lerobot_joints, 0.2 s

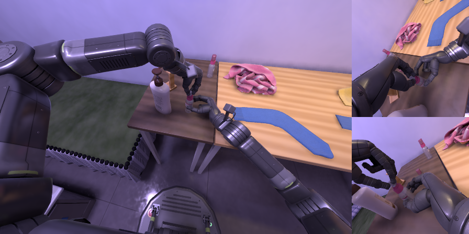R joints 35 31 -44 116 12 -35 109, 532 6 51, 25 93 -26, 97 -26 0, 29, tips 16 22 124, 26 66 126, 7 66 125, -10 43 56, -22 42 51. L joints 111 32 -91 103 81 -59 31, 527 14 128, 0 0 -100, -70 71 0, 5, tips 15 -36 124, 23 -54 125, 6 -58 125, -10 -41 59, -21 -40 54. Torso joints 169. Base. Camera 164 12 458, 57 11 -81, 14 -99 -3
{"right_j1.pos": 35.4, "right_j2.pos": 30.6, "right_j3.pos": -43.9, "right_j4.pos": 116.4, "right_j5.pos": 12.0, "right_j6.pos": -35.4, "right_j7.pos": 108.7, "right_grip.pos": 30, "right_thumb_x.pos": 15.9, "right_thumb_y.pos": 22.3, "right_thumb_z.pos": 124.2, "right_index_x.pos": 25.8, "right_index_y.pos": 66.0, "right_index_z.pos": 126.2, "right_middle_x.pos": 6.7, "right_middle_y.pos": 65.8, "right_middle_z.pos": 125.3, "right_ring_x.pos": -10.3, "right_ring_y.pos": 43.1, "right_ring_z.pos": 56.0, "right_little_x.pos": -22.0, "right_little_y.pos": 41.7, "right_little_z.pos": 50.7, "left_j1.pos": 110.8, "left_j2.pos": 31.9, "left_j3.pos": -91.3, "left_j4.pos": 103.2, "left_j5.pos": 81.2, "left_j6.pos": -58.9, "left_j7.pos": 30.9, "left_grip.pos": 5, "left_thumb_x.pos": 14.8, "left_thumb_y.pos": -36.0, "left_thumb_z.pos": 124.3, "left_index_x.pos": 23.2, "left_index_y.pos": -54.3, "left_index_z.pos": 125.3, "left_middle_x.pos": 5.7, "left_middle_y.pos": -58.1, "left_middle_z.pos": 124.7, "left_ring_x.pos": -9.6, "left_ring_y.pos": -41.0, "left_ring_z.pos": 58.9, "left_little_x.pos": -21.5, "left_little_y.pos": -40.5, "left_little_z.pos": 53.6, "t1.pos": 169.4, "forward.pos": 0.0, "left.pos": 0.0, "turn_left.pos": 0.0}

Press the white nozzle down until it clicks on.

{"right_j1.pos": 35.2, "right_j2.pos": 30.6, "right_j3.pos": -43.9, "right_j4.pos": 116.2, "right_j5.pos": 11.8, "right_j6.pos": -35.3, "right_j7.pos": 108.6, "right_grip.pos": 14, "right_thumb_x.pos": 15.6, "right_thumb_y.pos": 54.3, "right_thumb_z.pos": 113.3, "right_index_x.pos": 21.8, "right_index_y.pos": 46.8, "right_index_z.pos": 119.7, "right_middle_x.pos": 5.8, "right_middle_y.pos": 53.1, "right_middle_z.pos": 120.6, "right_ring_x.pos": -10.4, "right_ring_y.pos": 43.4, "right_ring_z.pos": 55.9, "right_little_x.pos": -21.5, "right_little_y.pos": 41.3, "right_little_z.pos": 51.0, "left_j1.pos": 110.9, "left_j2.pos": 32.0, "left_j3.pos": -91.2, "left_j4.pos": 103.0, "left_j5.pos": 81.5, "left_j6.pos": -59.0, "left_j7.pos": 30.6, "left_grip.pos": 5, "left_thumb_x.pos": 15.3, "left_thumb_y.pos": -35.5, "left_thumb_z.pos": 124.3, "left_index_x.pos": 23.3, "left_index_y.pos": -55.4, "left_index_z.pos": 124.8, "left_middle_x.pos": 5.7, "left_middle_y.pos": -58.6, "left_middle_z.pos": 125.2, "left_ring_x.pos": -9.6, "left_ring_y.pos": -40.2, "left_ring_z.pos": 59.8, "left_little_x.pos": -21.5, "left_little_y.pos": -39.4, "left_little_z.pos": 54.9, "t1.pos": 169.4, "forward.pos": -0.2, "left.pos": 0.0, "turn_left.pos": 0.0}
